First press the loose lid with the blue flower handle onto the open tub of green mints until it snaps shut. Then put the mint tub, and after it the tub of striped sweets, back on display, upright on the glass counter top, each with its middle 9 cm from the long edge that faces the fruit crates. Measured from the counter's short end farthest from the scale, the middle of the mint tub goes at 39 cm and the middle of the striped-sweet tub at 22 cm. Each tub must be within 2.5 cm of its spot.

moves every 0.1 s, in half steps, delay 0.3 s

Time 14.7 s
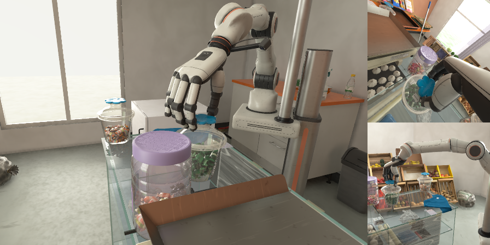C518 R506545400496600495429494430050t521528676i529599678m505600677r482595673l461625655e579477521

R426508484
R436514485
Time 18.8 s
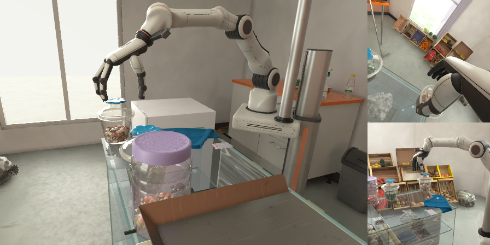C518 R444541456499600498408498461105t521503677i530629678m506630678r482630673l461630654e558479537

R479498537502502500500
R493498517
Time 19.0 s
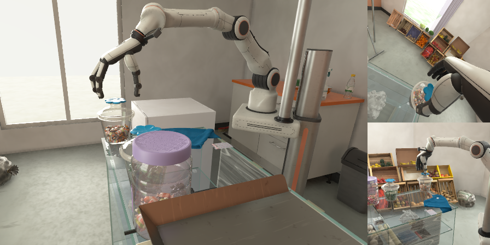C518 R438541465500600499406500466105t521503677i530629678m506630678r482630673l461632653e555480539

R498498508502500502500
R501496504
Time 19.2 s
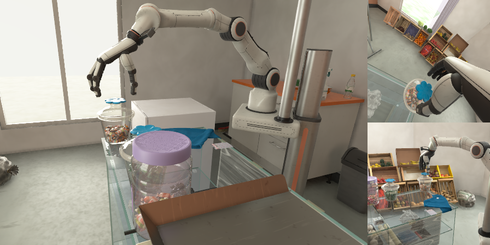C518 R435542470501600499406501467105t521503677i530629678m506630678r482630673l461632653e552481541

hold
hold
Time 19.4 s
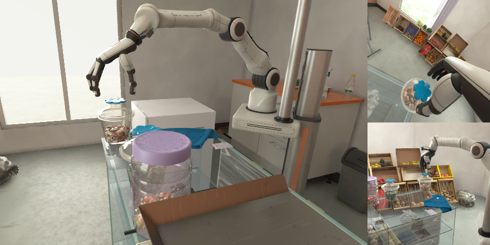C518 R434542472501600500405501468105t521503677i530629678m506630678r482630673l461632653e552482542

hold
hold
hold
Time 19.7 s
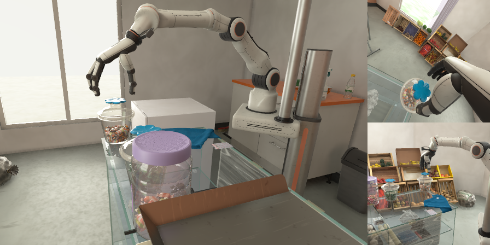C518 R433542472500600500405500468105t521503677i530629678m506630678r482630673l461632653e552482542

R506496501
R506496499
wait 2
R504498503
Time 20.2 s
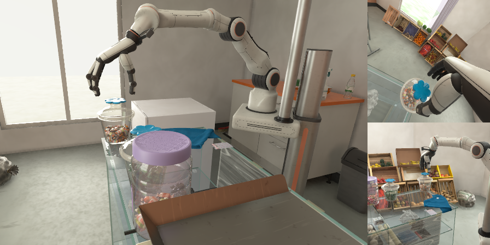C518 R434541472500600500405500468105t521503677i530629678m506630678r482630673l461632653e552481542

R504500503i500499500m500497501r500498500l500492502
R504512503t500503500i500496500m500495501r500496500l500489502
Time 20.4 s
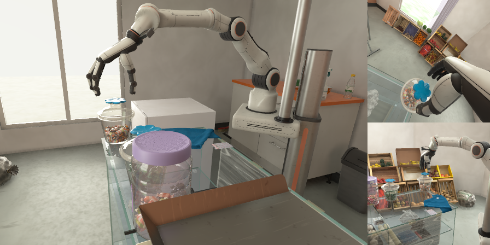C518 R434541472500600500405500468105t521503677i530629678m506630678r482630673l461632653e552481542

R504526503m500495500r500496500
R504536503i500496500m500495500r500495500l500495500
R502536502t500503500i500496500m500495500r500495500l500495500
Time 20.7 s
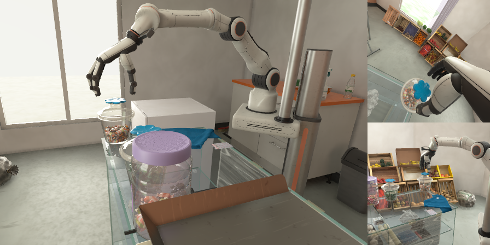C518 R434541472500600500405500467105t521503677i530629678m506630678r482630673l461632653e552481542

R504532503t500503500i500496500m500495500r500495500l500495500
R504524503t500503500i500496500m500495500r500495500l500495500
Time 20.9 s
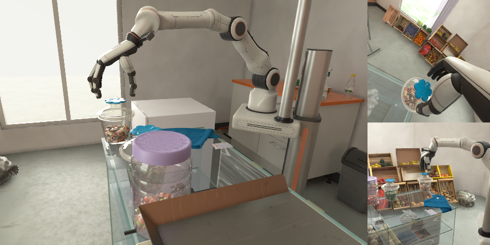C518 R434545472500600500405500467099t521505677i530626678m506625678r482626673l461621655e552481542

R504512501t500503500i500496500m500495500r500495500l500495500
Rt500503500i500496500m500495500r500495500l500495500
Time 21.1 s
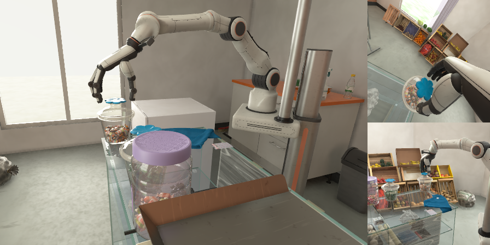C518 R434549472500600500405500467095t521507677i530624678m506622678r482623673l461619655e552481542

Rt500504500i500496500m500495500r500495500l500495500
Rt500504500i500495500m500495500r500495500l500495500
